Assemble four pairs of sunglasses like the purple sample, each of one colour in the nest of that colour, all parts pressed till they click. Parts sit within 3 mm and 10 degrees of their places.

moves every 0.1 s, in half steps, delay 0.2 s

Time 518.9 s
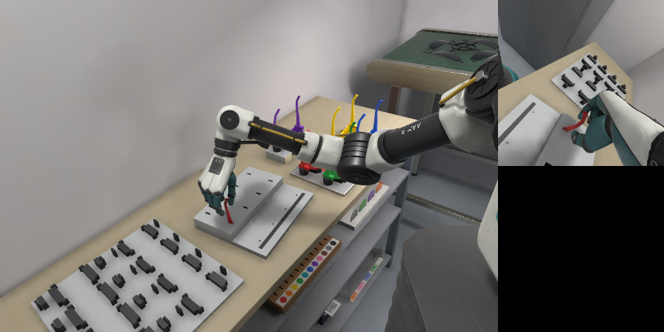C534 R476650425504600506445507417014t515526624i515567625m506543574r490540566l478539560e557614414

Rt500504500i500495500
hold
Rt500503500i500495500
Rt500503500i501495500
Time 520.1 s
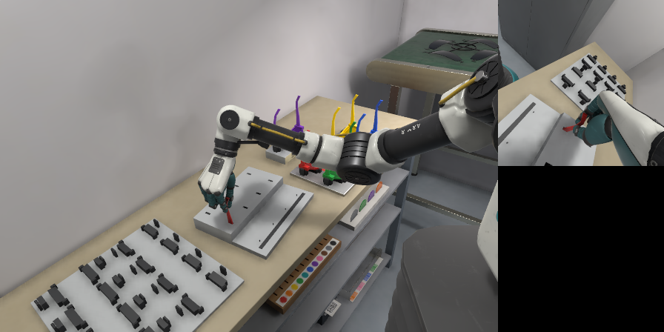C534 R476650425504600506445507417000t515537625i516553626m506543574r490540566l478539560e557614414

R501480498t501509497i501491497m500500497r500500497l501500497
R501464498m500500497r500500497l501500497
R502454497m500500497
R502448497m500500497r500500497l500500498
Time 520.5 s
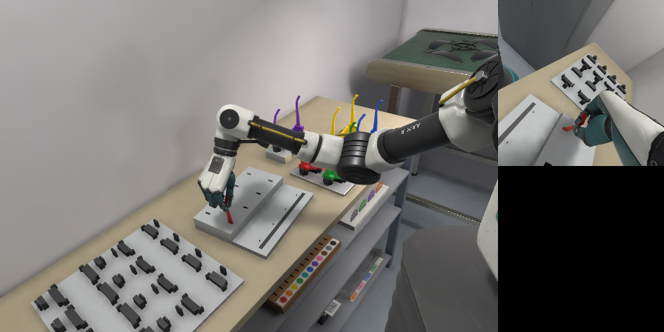C534 R476649426504600506445507417000t515538624i517552625m506543571r490540563l479539557e556613414

R504432498m500500497r500501497l500500498
R501410498
R503392499m500500497r500501498l500501498
R506382501
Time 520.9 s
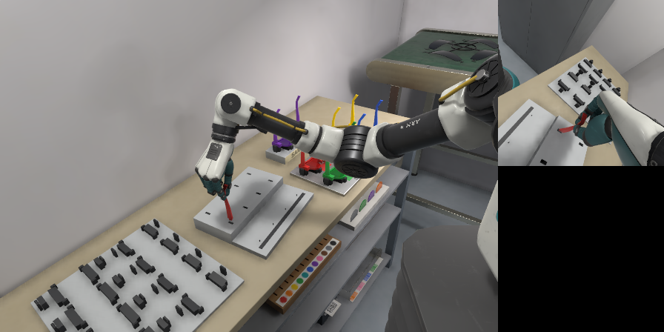C534 R476638425504600506445507417000t515538624i516552626m506544567r490540560l479539554e556610417

R520384517
R537400536500496500500m500501498r500501499l500501499
R557434557499492502500
R567462568497492501500
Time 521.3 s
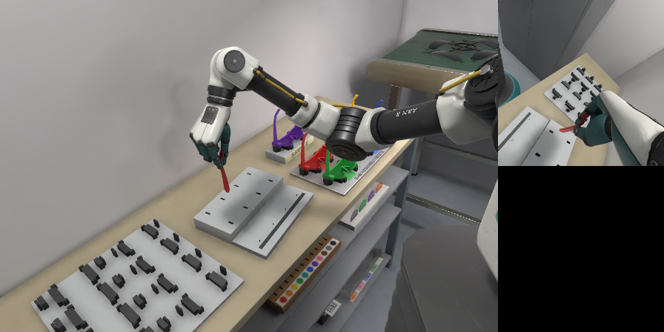C534 R478614427504600507445508417000t515538624i516552626m506544565r490541558l479540552e553601423

R561482562498494499500m500501499r499501499l500501499
R544492543500496500500
R521498519
hold
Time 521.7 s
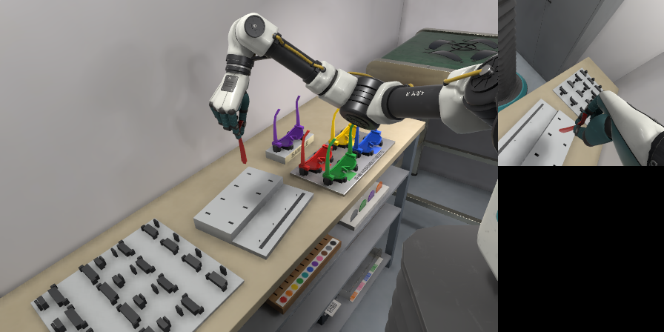C534 R490605441503600506450507414000t515538624i516552626m506545563r490542557l478541551e564589435

hold
hold
hold
R503496499
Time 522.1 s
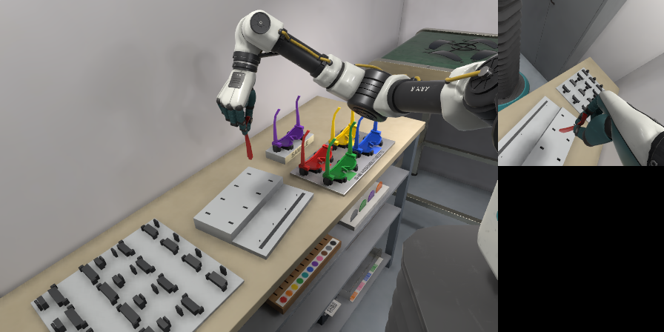C534 R493605443503600506450507413000t515538624i516552626m506545562r490542556l478542551e568587437

hold
R503496499
hold
hold
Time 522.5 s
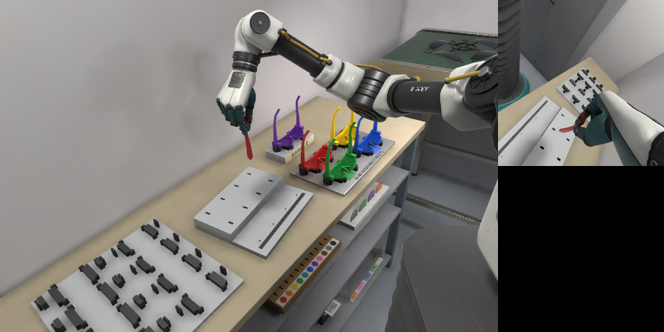C534 R493605444503600506450507413000t515538624i516552626m506545562r490542556l478542551e568587437

R502498497
hold
B500498499
B499493494
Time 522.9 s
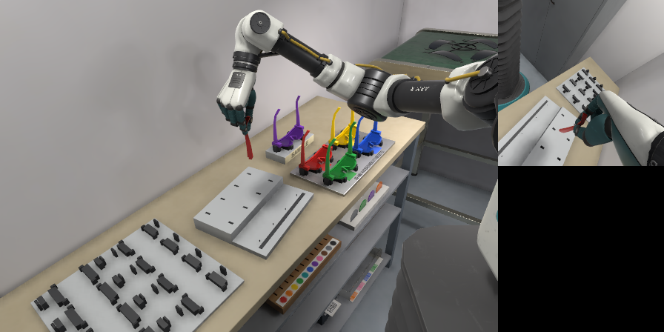C534 R493605444503600506450507413000t515538624i516552626m506545562r490542556l478542551e568587438

B498487488
B496480482
B495473476
B494467471
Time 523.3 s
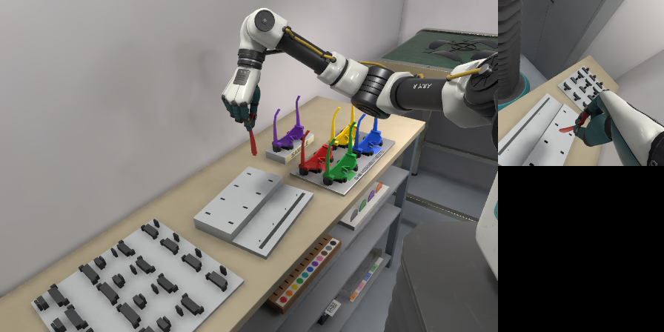C534 R497605449503600506448507415000t515538624i516552626m506545562r490542556l478542551e571587441

B493463467
B493460465
B493459463
B492460464
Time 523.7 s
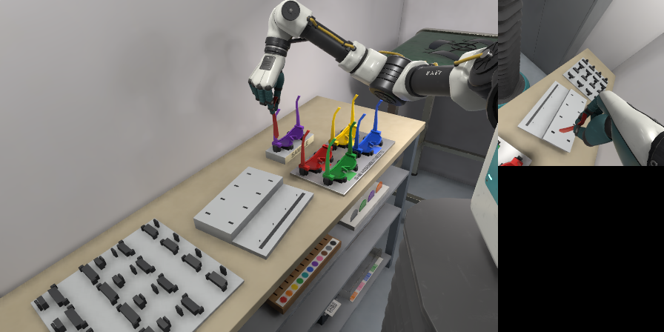C534 R514605473504600506441507420000t515538624i516552626m506545562r490542556l478542551e586587455

B492460465
B493463467
B494467470
B495471474
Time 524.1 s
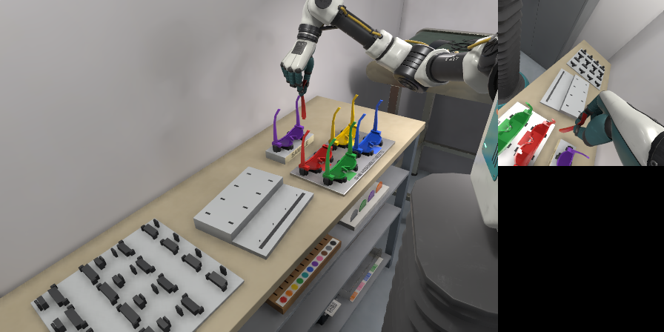C534 R537605497504600505432507427000t515538624i516552626m506545562r490542556l478542551e607587472

B496477479
B497484486
B499491492
hold
